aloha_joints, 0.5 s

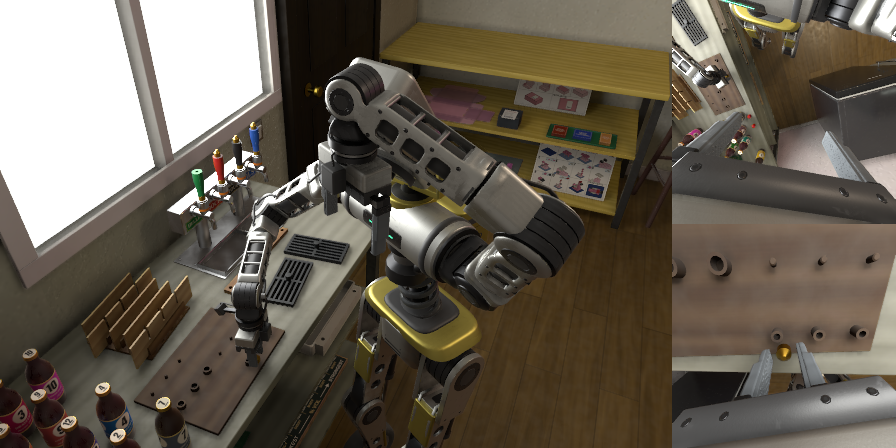R joints 22 47 -54 112 -135 86 98, 329 -212 43, 0 0 -100, -72 -70 0, 34. L joints 154 32 -99 89 -33 115 -114, 280 136 643, 0 0 -100, 0 100 0, 110. Torso joints 487. Base. Camera 665 661 1124, -45 -67 -59, -82 57 -1
[2.694, 0.562, -1.724, 1.558, -0.584, 2.002, -1.990, 1.00, 0.386, 0.822, -0.948, 1.954, -2.364, 1.496, 1.710, 0.31, 0.487, 0.000, 0.000, 0.000]

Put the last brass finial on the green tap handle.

[2.694, 0.562, -1.724, 1.558, -0.584, 2.002, -1.990, 1.00, 0.380, 0.817, -0.953, 1.942, -2.372, 1.484, 1.706, 0.00, 0.487, 0.000, 0.000, 0.000]
